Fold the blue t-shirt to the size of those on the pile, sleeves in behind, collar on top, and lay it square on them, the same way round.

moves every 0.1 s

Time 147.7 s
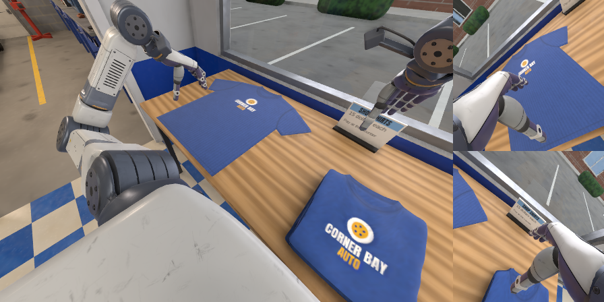C550 R601562334500600500575500566096t515488623i521606624m504606625r487607622l472604602e613531242 L474569378500600500425500434096t515512623i521394624m504394625r487393622l472396602e405575329 E549551

hold
E491501
E467502
E433505
E399507
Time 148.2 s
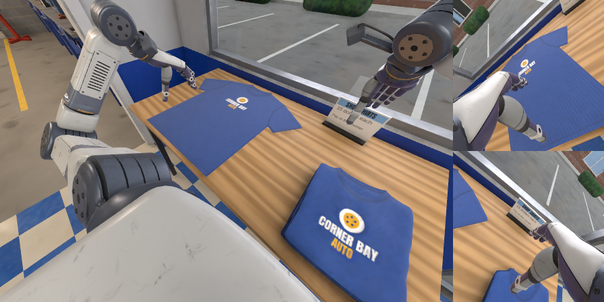C551 R591562344500600500568500573096t515488623i521606624m504606625r487607622l472604602e612531253 L460569374500600500432500427096t515512623i521394624m504394625r487393622l472396602e396575318 E543551

E373509
E363510
E368510
E389508
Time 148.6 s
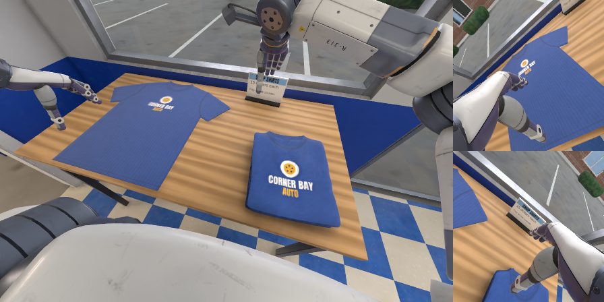C553 R533562372500600500529500596096t515488623i521606624m504606625r487607622l472604602e593530300 L402568340500600500471500404096t515512623i521394624m504394625r487393622l472396602e370575262 E516553

E424505
hold
hold
hold
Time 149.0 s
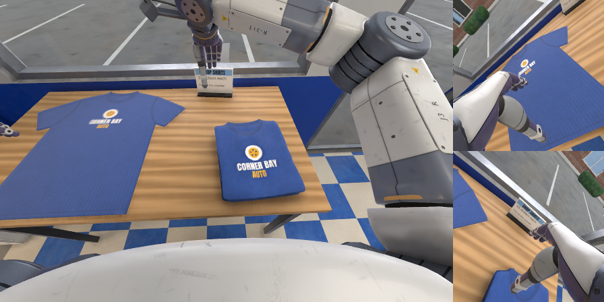C554 R488562374500600500496500600096t515488623i521606624m504606625r487607622l472604602e567530325 L374568302500600500504500400096t515512623i521394624m504394625r487393622l472396602e369574217 E497554

hold
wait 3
E491498
E470490
E438480
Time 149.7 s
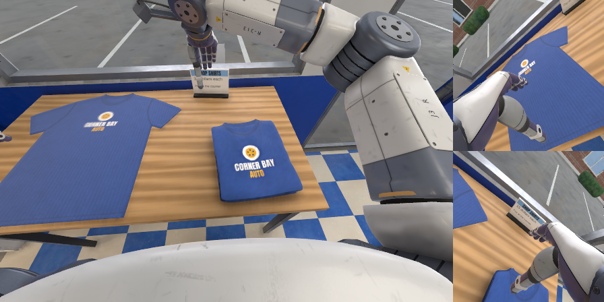C553 R482562373500600500492500600096t515488623i521606624m504606625r487607622l472604602e564530327 L371568296500600500508500400096t515512623i521394624m504394625r487393622l472396602e370575212 E495554

E404468
E374458
E354451
E347449
